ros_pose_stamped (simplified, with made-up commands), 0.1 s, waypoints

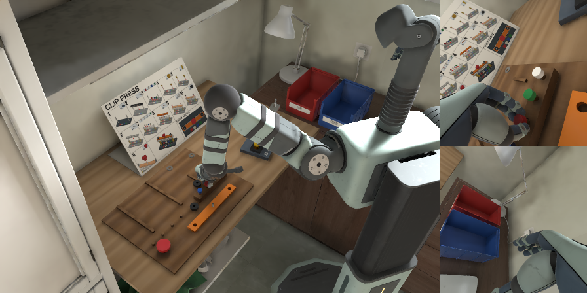R 428 -349 318, 0 0 -100, 100 0 0, 81, tips 13 -10 103, 18 89 104, 3 90 105, -11 90 102. L 312 442 52, 0 0 -100, -98 -17 0, 10, tips 12 -27 104, 20 -47 105, 4 -50 105, -9 -36 47. Base. Camera -575 667 1091, 69 -21 -69, -30 -95 0
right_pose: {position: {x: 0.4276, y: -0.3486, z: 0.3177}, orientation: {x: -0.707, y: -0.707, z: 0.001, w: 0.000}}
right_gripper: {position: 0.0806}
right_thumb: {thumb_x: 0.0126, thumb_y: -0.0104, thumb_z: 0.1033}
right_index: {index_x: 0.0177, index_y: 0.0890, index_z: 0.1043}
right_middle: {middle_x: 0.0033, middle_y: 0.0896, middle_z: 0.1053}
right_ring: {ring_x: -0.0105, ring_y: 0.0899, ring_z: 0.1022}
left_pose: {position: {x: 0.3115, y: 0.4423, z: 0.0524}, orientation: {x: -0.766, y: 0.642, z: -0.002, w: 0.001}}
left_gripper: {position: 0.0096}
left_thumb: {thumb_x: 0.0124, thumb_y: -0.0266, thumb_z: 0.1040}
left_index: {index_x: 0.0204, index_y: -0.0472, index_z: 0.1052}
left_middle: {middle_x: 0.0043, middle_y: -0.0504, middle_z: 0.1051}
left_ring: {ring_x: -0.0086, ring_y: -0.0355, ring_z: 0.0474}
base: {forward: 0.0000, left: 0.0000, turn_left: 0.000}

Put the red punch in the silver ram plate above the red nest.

right_pose: {position: {x: 0.4272, y: -0.3479, z: 0.3180}, orientation: {x: -0.707, y: -0.707, z: 0.001, w: 0.000}}
left_pose: {position: {x: 0.3111, y: 0.4420, z: 0.0567}, orientation: {x: -0.768, y: 0.641, z: -0.003, w: -0.003}}
left_gripper: {position: 0.0000}
left_thumb: {thumb_x: 0.0141, thumb_y: -0.0408, thumb_z: 0.0990}
left_index: {index_x: 0.0186, index_y: -0.0399, index_z: 0.1024}
left_middle: {middle_x: 0.0043, middle_y: -0.0428, middle_z: 0.1019}
left_ring: {ring_x: -0.0086, ring_y: -0.0352, ring_z: 0.0481}
base: {forward: -0.0002, left: -0.0001, turn_left: 0.000}
